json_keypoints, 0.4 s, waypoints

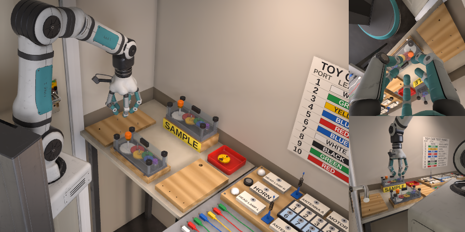R 462 -32 1029, 0 0 -100, 88 -47 0, 40, tips 0 -28 146, 27 -8 147, 16 22 147, -16 23 146, -27 -9 147. Base. Camera -640 -737 1928, 75 34 -58, 45 -89 7
{"arm": {"points": [462.7, -32.4, 1148.9, 435.9, -18.1, 1029.0, 488.8, -46.4, 1028.8], "thumb": [0.0, -28.2, 146.4], "index": [26.8, -8.5, 146.6], "middle": [16.4, 22.5, 146.9], "ring": [-16.4, 22.8, 146.1], "little": [-26.9, -8.6, 146.9]}, "base": [0.0, 0.0, 0.000]}

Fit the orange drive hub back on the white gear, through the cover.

{"done": true}
